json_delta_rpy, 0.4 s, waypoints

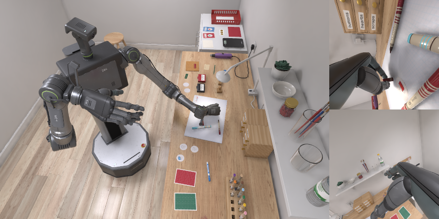R 706 -61 1537, 2 83 -56, 100 3 9, 114, tips 18 -13 147, 25 124 148, 5 125 149, -15 125 145, -33 123 122. L 552 658 785, -57 52 -64, -67 -74 0, 0, tips 18 -42 148, 19 -67 150, 8 -52 87, -11 -47 78, -25 -46 70. Camera 1207 -250 2102, -53 36 -77, 61 79 -5

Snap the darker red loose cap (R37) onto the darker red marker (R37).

{"right": {"position": {"x": 0.2, "y": 0.0, "z": -0.1}, "rotation": {"roll": 0.1, "pitch": 0.0, "yaw": 0.0}}, "left": {"position": {"x": 0.5, "y": 0.6, "z": 9.8}, "rotation": {"roll": -2.1, "pitch": -2.5, "yaw": 0.0}, "thumb": {"thumb_x": 1.0, "thumb_y": -17.5, "thumb_z": -6.2}, "index": {"index_x": 2.3, "index_y": 17.2, "index_z": -6.4}, "middle": {"middle_x": 0.0, "middle_y": 0.0, "middle_z": -5.9}, "ring": {"ring_x": 0.0, "ring_y": 0.0, "ring_z": -5.8}, "little": {"little_x": 1.1, "little_y": -1.0, "little_z": -4.4}}}
